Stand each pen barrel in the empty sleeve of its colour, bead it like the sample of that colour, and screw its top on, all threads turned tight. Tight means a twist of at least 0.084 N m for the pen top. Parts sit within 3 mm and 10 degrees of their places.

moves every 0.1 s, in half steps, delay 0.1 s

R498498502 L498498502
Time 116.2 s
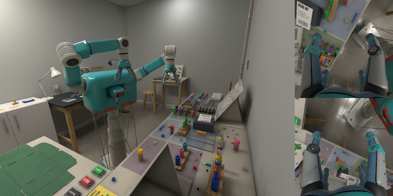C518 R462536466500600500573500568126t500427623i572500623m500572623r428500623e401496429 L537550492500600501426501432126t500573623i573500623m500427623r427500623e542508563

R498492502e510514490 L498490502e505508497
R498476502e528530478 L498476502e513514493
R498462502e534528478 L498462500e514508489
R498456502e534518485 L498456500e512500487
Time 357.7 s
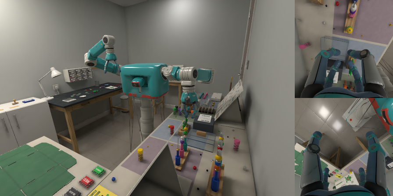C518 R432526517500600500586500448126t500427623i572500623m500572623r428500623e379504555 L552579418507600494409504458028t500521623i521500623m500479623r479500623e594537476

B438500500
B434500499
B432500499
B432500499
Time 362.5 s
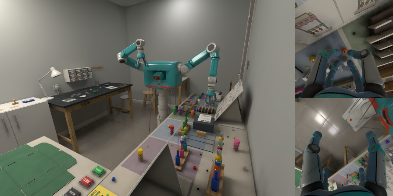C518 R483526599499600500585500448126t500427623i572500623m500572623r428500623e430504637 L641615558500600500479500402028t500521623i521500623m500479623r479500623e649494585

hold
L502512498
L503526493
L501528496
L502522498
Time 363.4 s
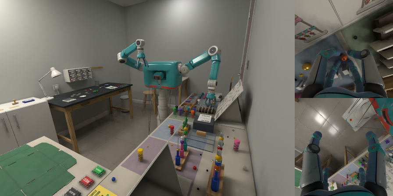C518 R483526599499600500585500448126t500427623i572500623m500572623r428500623e430504637 L642622557500600500479500402028t500521623i521500623m500479623r479500623e652501581

L500498502
hold
hold
Lt500496500i495500500m500504500r504500500
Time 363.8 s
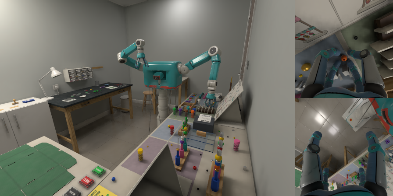C518 R483526599499600500585500448126t500427623i572500623m500572623r428500623e430504637 L642623557500600500479500402028t500521623i521500623m500479623r479500623e652501581

Lm500505500r505500500
Lt500496500i495500500m500505500r505500500
Lt500496500i494500500m500505500r505500500
Lt500496500i494500500m500505500r505500500
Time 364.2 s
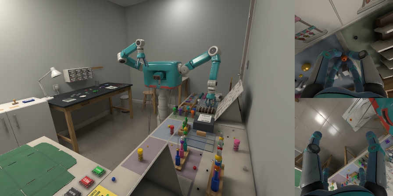C518 R483526599499600500585500448126t500427623i572500623m500572623r428500623e430504637 L642623557500600500479500402020t500517623i516500623m500483623r483500623e652501581

Lt500496500i494500500m500506500r505500500
Lt500496501i494500500m500506500r505500500
Lt500499500i497500499m500503499r503500499
Lt500496497i492500495m500508495r508500495
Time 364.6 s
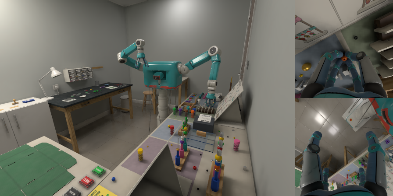C518 R483526600499600500585500448126t500427623i572500623m500572623r428500623e430504637 L642622557500600500479500402013t500513624i513500625m500487624r486500624e652501581

Lt500493495i488500492m500512493r512500493
Li488500493m500511494r511500494
Lt500494497i489500494m500510495
hold
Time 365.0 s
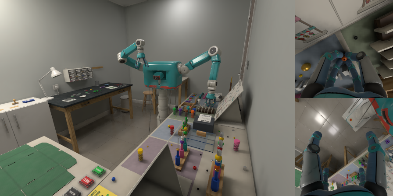C518 R483526599499600500585500448126t500427623i572500623m500572623r428500623e430504636 L642623557500600500479500402011t500512622i511500623m500488623r487500623e652501581

hold
hold
hold
hold
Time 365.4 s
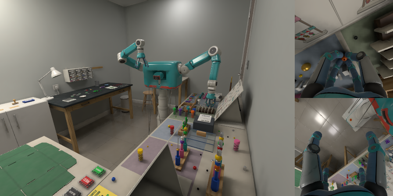C518 R483526599499600500585500448126t500427623i572500623m500572623r428500623e430504636 L642623557500600500479500402011t500512623i511500623m500488623r487500623e652501581

L502500500
hold
hold
L502490502
